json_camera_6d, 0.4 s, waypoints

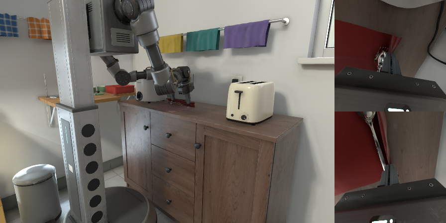R 146 -68 1355, 22 89 40, 72 -42 56, 2. L 43 -98 1474, 22 89 40, 69 -43 58, 2. Base. Camera 1080, -1 -97 -23
{"right": {"position": [0.146, -0.068, 1.355], "rotation": [-0.663, -0.162, 0.731, 0.716, -0.421, 0.556], "gripper": 0.002}, "left": {"position": [0.043, -0.098, 1.474], "rotation": [-0.691, -0.151, 0.707, 0.690, -0.430, 0.583], "gripper": 0.002}, "base": [0.000, 0.000, 0.000]}

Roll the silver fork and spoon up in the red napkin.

{"right": {"position": [0.131, -0.065, 1.341], "rotation": [-0.661, -0.161, 0.733, 0.666, -0.575, 0.475], "gripper": 0.005}, "left": {"position": [0.029, -0.098, 1.462], "rotation": [-0.679, -0.156, 0.717, 0.651, -0.579, 0.491], "gripper": 0.005}, "base": [0.000, 0.000, 0.001]}
